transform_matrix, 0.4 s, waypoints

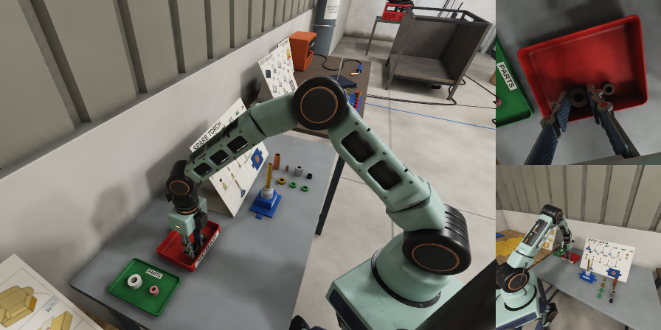R 418 394 32, 0 0 -100, 58 -81 0, 32. Base. Camera -54 491 721, 68 -40 -62, -49 -87 3
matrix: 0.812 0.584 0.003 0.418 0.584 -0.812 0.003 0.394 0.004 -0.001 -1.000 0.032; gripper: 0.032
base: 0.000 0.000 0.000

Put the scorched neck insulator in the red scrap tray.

matrix: 0.812 0.584 0.004 0.418 0.584 -0.812 0.005 0.394 0.006 -0.001 -1.000 0.030; gripper: 0.046
